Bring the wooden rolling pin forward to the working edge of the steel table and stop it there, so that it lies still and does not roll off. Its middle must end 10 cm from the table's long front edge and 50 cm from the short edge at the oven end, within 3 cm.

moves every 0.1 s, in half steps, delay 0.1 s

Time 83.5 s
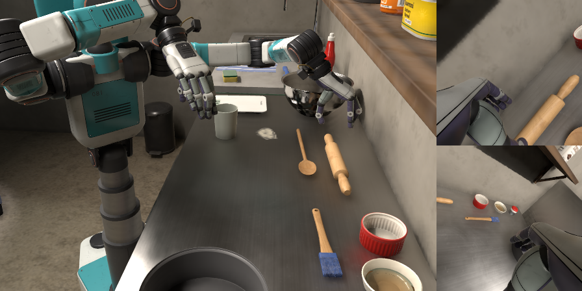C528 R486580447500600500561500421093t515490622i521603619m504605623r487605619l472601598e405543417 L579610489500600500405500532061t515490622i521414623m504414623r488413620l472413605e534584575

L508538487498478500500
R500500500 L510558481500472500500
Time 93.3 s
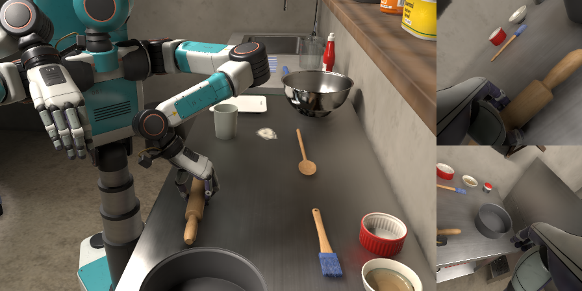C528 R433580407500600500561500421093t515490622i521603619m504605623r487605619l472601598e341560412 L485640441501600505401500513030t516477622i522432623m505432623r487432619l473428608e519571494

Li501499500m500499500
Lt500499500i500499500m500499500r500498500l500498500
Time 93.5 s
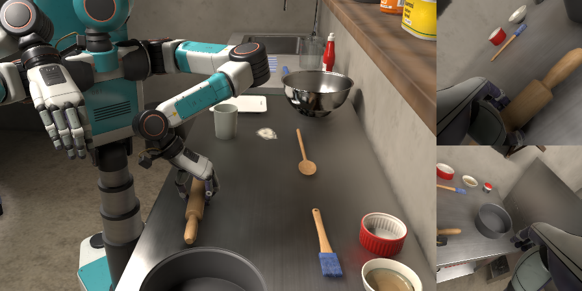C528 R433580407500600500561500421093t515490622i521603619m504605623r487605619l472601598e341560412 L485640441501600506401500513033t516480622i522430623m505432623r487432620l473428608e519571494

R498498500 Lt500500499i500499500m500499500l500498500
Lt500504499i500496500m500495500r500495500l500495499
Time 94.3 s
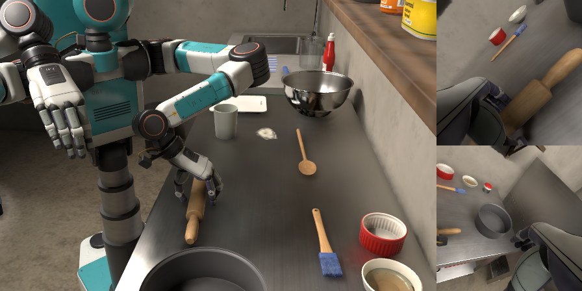C528 R432579407500600500561500421093t515490622i521603619m504605623r487605619l472601598e341560412 L485639441501600506401500513059t515489622i522414623m504416623r487416620l473414605e519571494

Ll500499500
L498484502i500501500l500501500e498478500
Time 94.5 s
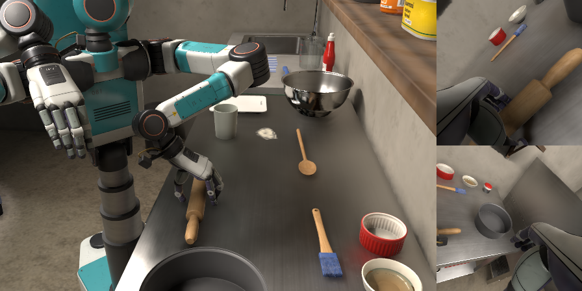C528 R432579407500600500561500421093t515490622i521603619m504605623r487605619l472601598e341560412 L485639441501600506401500513062t515491622i521413623m504414623r487414620l472410604e519571494

L500460502l500502501e492442501
L500432504l500502501e485406510
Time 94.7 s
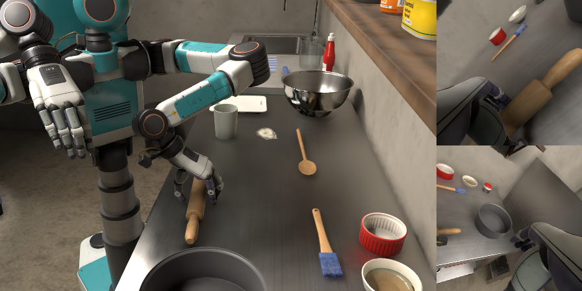C528 R433580407500600500561500421093t515490622i521603619m504605623r487605619l472601598e341561412 L485638442501600506401500513062t515491622i521414623m504414623r487414620l472410604e519569494

L497406510e480388521
L497408521e484398532
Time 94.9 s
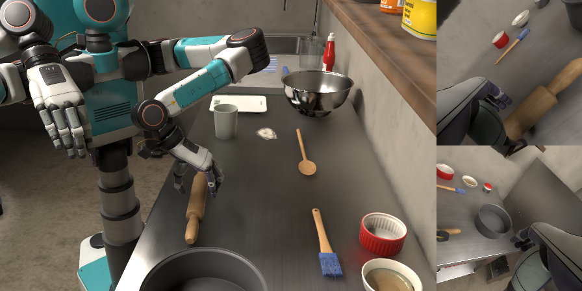C528 R433579407500600500561500421093t515490622i521603619m504605623r487605619l472601598e341561412 L485631442501600505401500513062t515492622i521414623m504414623r487414620l472412604e517559495

L498422531e489416538
L498452532e496450531
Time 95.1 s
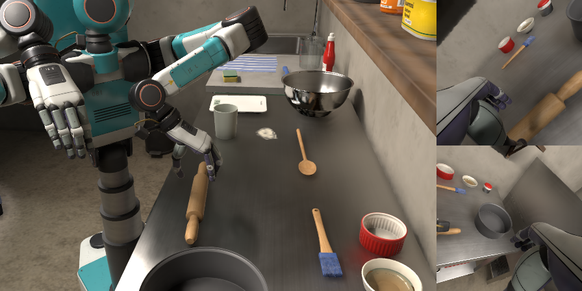C528 R432579407500600500561500421093t515490622i521603619m504605623r487605619l472601598e341561412 L485621444501600505401500513062t515492622i521414623m504414623r487414620l472412605e515547499

L500480516
L500496502
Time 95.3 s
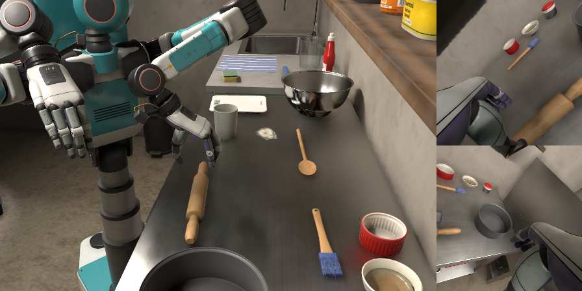C528 R432579407500600500561500421093t515490622i521603619m504605623r487605619l472601598e341561412 L484615448501600505401500513062t515492622i521414623m504414623r487414620l472412605e514541502

hold
hold
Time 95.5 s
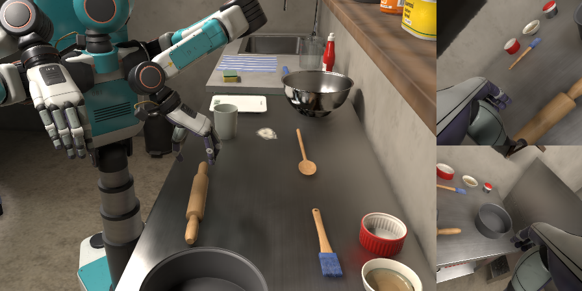C528 R433580407500600500561500421093t515490622i521603619m504605623r487605619l472601598e341561412 L484615448501600506401500513062t515492622i521414623m504414623r487414620l472412605e515541503

hold
hold
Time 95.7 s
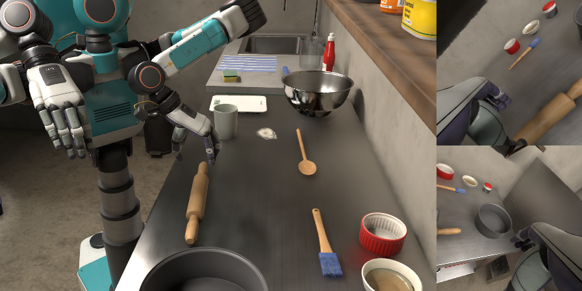C528 R432579407500600500561500421093t515490622i521603619m504605623r487605619l472601598e341561412 L484614448501600506401500513062t515492622i521414623m504414623r487414620l472412605e515541503

hold
hold
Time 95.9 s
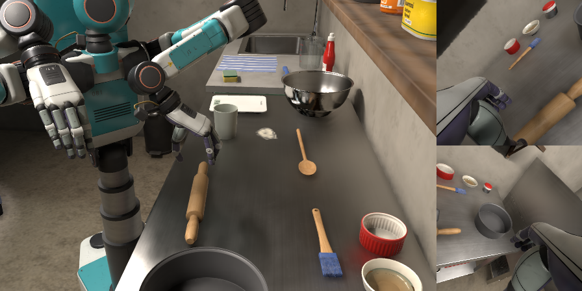C528 R432579407500600500561500421093t515490622i521603619m504605623r487605619l472601598e341561412 L484614448501600506401500513062t515492622i521414623m504414623r487414620l472412605e515541503

hold
hold
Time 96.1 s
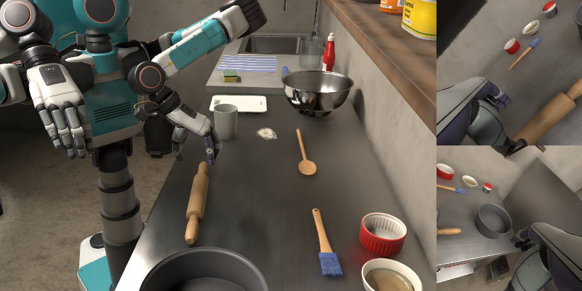C528 R432579407500600500561500421093t515490622i521603619m504605623r487605619l472601598e341561412 L484614448501600506401500513062t515492622i521414623m504414623r487414620l472412605e515541503

hold
hold
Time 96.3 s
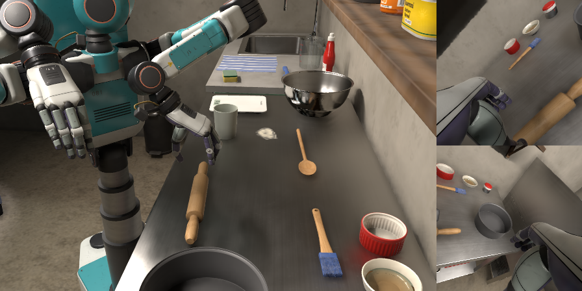C528 R432579407500600500561500421093t515490622i521603619m504605623r487605619l472601598e341561412 L484614448501600506401500513062t515492622i521414623m504414623r487414620l472412605e515541503

done
